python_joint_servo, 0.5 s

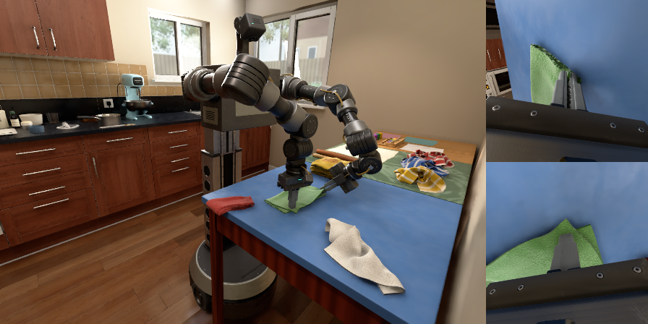R joints 96 14 -123 102 -57 0 10, 486 -132 862, 0 0 -100, -24 -97 0, 0. L joints 87 -8 -143 48 -58 72 64, 491 72 861, -66 -17 -73, 74 3 -67, 3. Torso joints 764. Base. Camera 905 -738 1266, -71 62 -33, 66 75 2
right.servo_j([1.678, 0.244, -2.153, 1.775, -1.002, -0.001, 0.170])
right.gripper.move(0.000)
left.servo_j([1.525, -0.132, -2.494, 0.840, -1.006, 1.257, 1.121])
left.gripper.move(0.003)
torso.move(0.764)
base.move(0.000, 0.000, 0.000)

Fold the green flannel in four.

right.servo_j([1.670, 0.270, -2.142, 1.797, -1.021, -0.019, 0.366])
left.servo_j([1.523, -0.132, -2.494, 0.839, -1.005, 1.254, 1.121])
left.gripper.move(0.001)
